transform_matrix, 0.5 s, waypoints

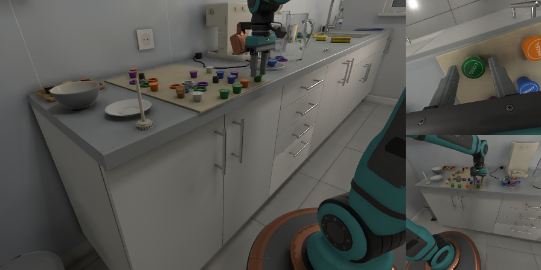R 459 -251 890, -1 0 -100, 17 99 0, 44. Camera 109 511 1085, 55 -69 -47, -79 -61 -3
matrix: -0.986 0.169 -0.006 0.459 0.169 0.986 0.003 -0.251 0.006 0.002 -1.000 0.890; gripper: 0.044

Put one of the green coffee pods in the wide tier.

matrix: -0.986 0.169 0.002 0.458 0.169 0.986 0.002 -0.252 -0.002 0.002 -1.000 0.889; gripper: 0.035
